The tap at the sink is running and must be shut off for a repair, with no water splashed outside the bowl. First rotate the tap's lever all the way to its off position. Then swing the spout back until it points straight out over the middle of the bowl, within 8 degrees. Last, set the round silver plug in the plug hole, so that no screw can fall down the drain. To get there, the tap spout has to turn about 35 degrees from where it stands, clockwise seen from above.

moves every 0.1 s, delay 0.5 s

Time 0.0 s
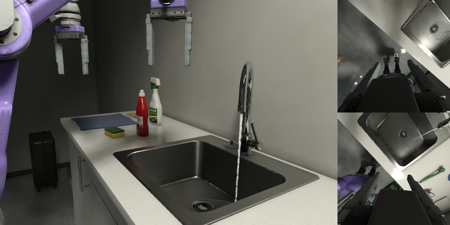C511 R499501403500600500597500474080e430485353 L422508454500600500597500474080e368502399

hold
R503503503501501499500
R508508508503504497484
R515514515505507494500
R520520521507509491476
R523523525508511490500
R525523525509512489489
R526523525510512489500
R524522525510511489489
R525522524509511489500
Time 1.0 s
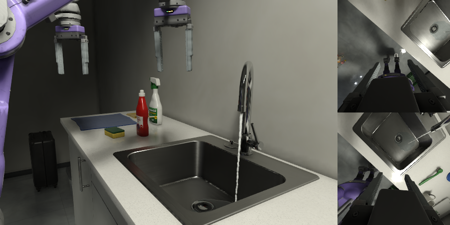C511 R504505408507600505594496467057e428485352 L421508454500600500597500474080e368502399

R525522523509512489491
R525522523509512489500
R524521523509512489490
R525521522509512489500
R524521522510512490500
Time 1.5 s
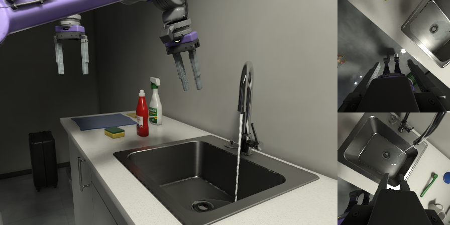C511 R518518422529594518582485445029e423484349 L421508454500600500597500474080e368502399

R524521522510511490500
R525521522509511489500
R525521521509512489500
R524521521509512489503
R524521521509512489503
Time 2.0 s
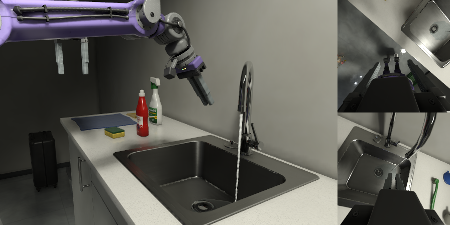C511 R532531435553582524563481425010e423484349 L421508454500600500597500474080e368502398

R524521520509512490495
R524521520509512490500
R525521520509512489500
R525521519509512490500
R525520516509511491500
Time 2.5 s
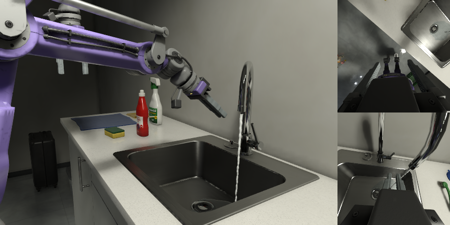C511 R545543446573564522541484410013e429486356 L421508454500600500597500474080e368502398

R522516512507509492500
R518511507505507494500
R512506503503504496500
hold
hold
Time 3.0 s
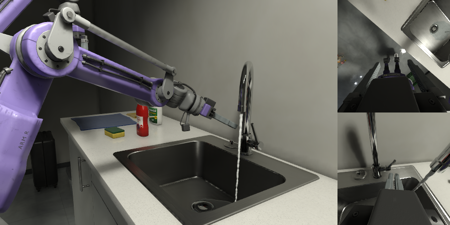C511 R559554457588545513518495402005e440494371 L422508454500600500597500474080e368502398

hold
R501499500
R508499501
R515498501
R518498502
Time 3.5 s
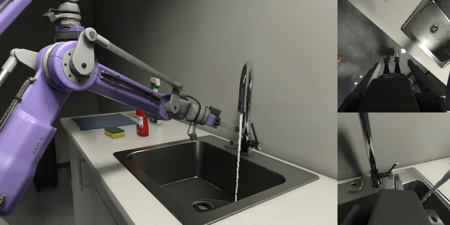C511 R566559460593537508509500400005e447501379 L422508454500600500597500474080e368502398

R518498504
R518499506
R517500508
R518501509
R519501510
